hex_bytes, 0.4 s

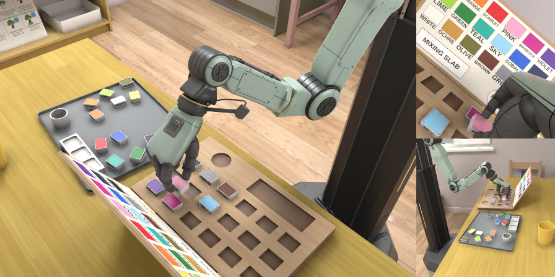R -64 666 574, 0 100 0, -68 0 -74, 13, tips 19 33 149, 20 77 150, 8 54 78, -14 50 69. Base. Camera 1607, 0 68 73, 100 0 0

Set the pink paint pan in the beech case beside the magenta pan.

AE795289780B80A952FFF800800800800800800800800800800800800800800800
